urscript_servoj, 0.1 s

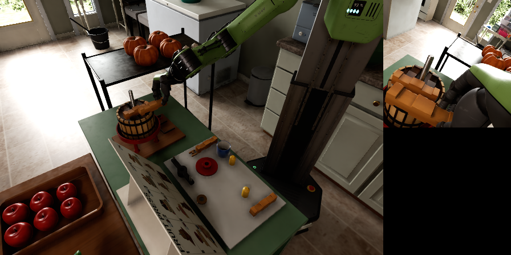R joints 10 43 95 -113 107, 413 -533 269, 10 -13 -99, -43 -90 8, 16, tips 15 30 124, 24 61 126, 6 62 125, -10 42 56. Torso joints 860. Base. Camera 968 -101 771, -64 -35 -68, -47 88 -2
servoj([0.1820, 0.7510, 1.6515, -1.9662, 1.8713])
rq_move(212)
set_thumb([0.015, 0.030, 0.124])
set_index([0.024, 0.061, 0.126])
set_middle([0.006, 0.062, 0.125])
set_ring([-0.010, 0.042, 0.056])
set_torso([0.860])
set_base([0.000, 0.000, 0.0000])

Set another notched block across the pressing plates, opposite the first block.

servoj([0.1822, 0.7501, 1.6533, -1.9671, 1.8716])
rq_move(251)
set_thumb([0.018, 0.055, 0.115])
set_index([0.022, 0.048, 0.121])
set_middle([0.006, 0.050, 0.120])
set_base([0.000, 0.000, -0.0750])
